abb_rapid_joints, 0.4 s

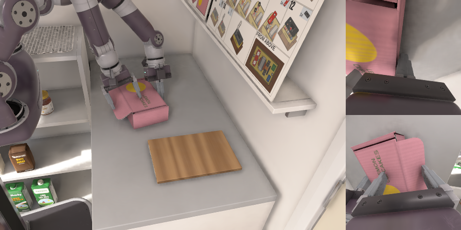R joints -35 42 10 112 -64 13 9, 418 6 73, 26 -7 -96, -96 1 -26, 94. L joints -10 69 0 72 35 41 -108, 562 21 37, 0 -38 -92, 100 0 0, 0. Torso joints 807. Base. Camera 223 -825 683, 33 71 -63, 92 -40 4
T_ROB_R: MoveAbsJ [-35.3,41.7,10.4,111.5,-64.4,13.3,8.9], vmax, fine, tool0;
T_ROB_R: g_MoveTo 93.9;
T_ROB_L: MoveAbsJ [-9.5,68.5,0.0,72.4,35.0,40.7,-107.7], vmax, fine, tool0;
T_ROB_L: g_MoveTo 0.0;
Set_torso [807.1];
Set_base [0.0,0.0,0.0];

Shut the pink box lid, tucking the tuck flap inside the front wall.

T_ROB_R: MoveAbsJ [-39.1,31.5,26.3,108.8,-79.2,13.7,27.6], vmax, fine, tool0;
T_ROB_R: g_MoveTo 94.0;
T_ROB_L: MoveAbsJ [-9.5,68.4,0.0,72.5,35.0,40.5,-107.8], vmax, fine, tool0;
